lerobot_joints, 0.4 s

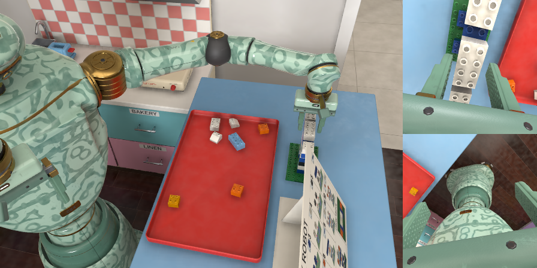R joints 143 23 -94 93 -94 126 -152, 404 -78 473, 0 0 -100, 0 -100 0, 110. L joints 87 76 -76 57 -128 109 -110, 448 659 176, 1 -1 -100, -83 -56 0, 44. Torso joints 285. Base. Camera 828 -48 964, -54 42 -73, 66 75 -6
{"right_j1.pos": 142.9, "right_j2.pos": 23.1, "right_j3.pos": -93.5, "right_j4.pos": 92.6, "right_j5.pos": -94.0, "right_j6.pos": 126.4, "right_j7.pos": -152.4, "right_grip.pos": 100, "left_j1.pos": 86.9, "left_j2.pos": 75.6, "left_j3.pos": -75.9, "left_j4.pos": 56.5, "left_j5.pos": -128.0, "left_j6.pos": 108.6, "left_j7.pos": -110.4, "left_grip.pos": 40, "t1.pos": 284.6, "forward.pos": 0.0, "left.pos": 0.0, "turn_left.pos": 0.0}

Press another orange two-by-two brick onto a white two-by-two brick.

{"right_j1.pos": 142.9, "right_j2.pos": 23.0, "right_j3.pos": -93.5, "right_j4.pos": 92.5, "right_j5.pos": -94.0, "right_j6.pos": 126.4, "right_j7.pos": -152.4, "right_grip.pos": 100, "left_j1.pos": 88.3, "left_j2.pos": 83.2, "left_j3.pos": -75.0, "left_j4.pos": 78.8, "left_j5.pos": -129.2, "left_j6.pos": 113.7, "left_j7.pos": -100.0, "left_grip.pos": 40, "t1.pos": 284.6, "forward.pos": 0.0, "left.pos": 0.0, "turn_left.pos": 0.0}
